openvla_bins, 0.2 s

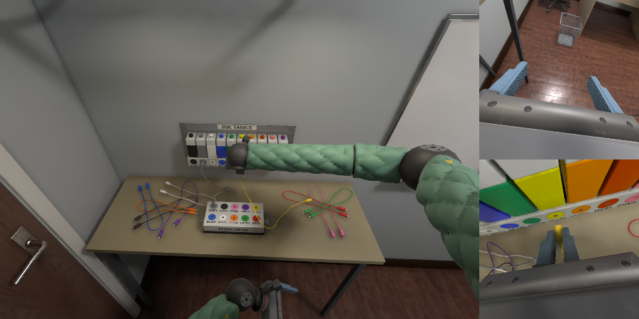R 6 33 964, 3 22 98, 100 3 -3, 13. L 183 491 749, 86 40 30, -4 65 -76, 100. Base. Camera 1672, 0 -76 -65

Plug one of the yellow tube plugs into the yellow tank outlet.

128 125 131 128 128 128 0 128 128 128 128 128 128 233 128 128 128
